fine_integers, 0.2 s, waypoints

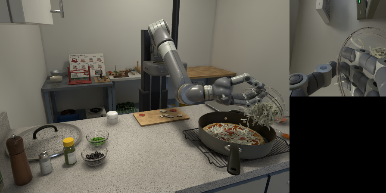R 844 96 1189, 50 85 17, -3 21 -98, 0, tips 0 -9 174, 30 14 176, 0 11 179, -30 17 180. Base. Camera 1430 -557 1415, -90 28 -33, 30 95 0
84367,9648,118868,-13351,4592,-3252,0,0,-916,17371,3035,1427,17586,0,1104,17949,-3034,1676,18002,0,0,0

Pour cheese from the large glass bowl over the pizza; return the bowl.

84292,9816,119070,-13269,4628,-3212,0,0,1601,15886,3034,342,17162,0,-906,17040,-3034,-539,17103,5,0,-2
